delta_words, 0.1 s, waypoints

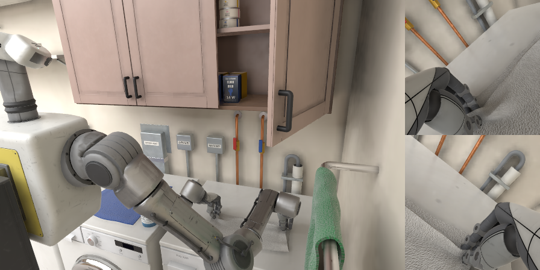R 305 729 897, 4 99 10, 36 -10 93, 0, tips 17 42 135, 27 55 136, 7 57 136, -11 51 131. L 17 733 996, 6 100 8, -58 10 -81, 3, tips 18 -44 132, 24 -62 135, 7 -63 135, -11 -59 132. Camera 754, -2 32 95, 100 5 0

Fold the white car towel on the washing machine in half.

R down 3 away 1 tipnear 1t503525489i494485494m499491496 L down 2 away 1 tipaway 1 close 3t501486494i498513495m500505498r499501500
